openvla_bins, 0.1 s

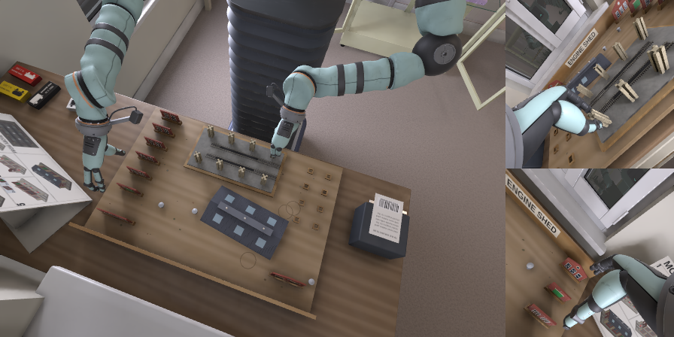R -339 4 647, -4 40 92, -33 86 -39, 81, tips 13 -10 103, 18 89 104, 3 90 105. L 67 -50 777, -4 42 91, 33 -85 41, 3, tips 14 -29 105, 14 -51 105, 6 -38 52. Base. Camera 758, 4 -40 -92

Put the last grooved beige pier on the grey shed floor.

128 128 128 128 128 128 255 128 128 128 128 128 128 128 128 128 128 128 128 128 128 128 18 128 130 128 128 126 128 128 128 128 128 128 128
